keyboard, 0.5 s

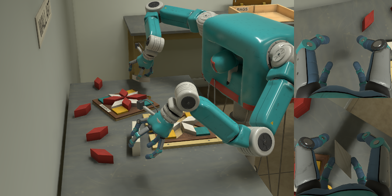R -53 675 1772, -38 82 43, 91 41 2, 65, tips 0 -45 123, 45 0 123, 0 33 123, -33 0 123. L -30 623 1013, -64 77 5, -50 -46 74, 75, tips 0 45 123, 44 0 123, 0 -44 123, -44 0 123. Base. Camera 759, -1 42 91, 100 2 0

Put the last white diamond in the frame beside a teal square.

R> a12 r14 s60 q20 x15
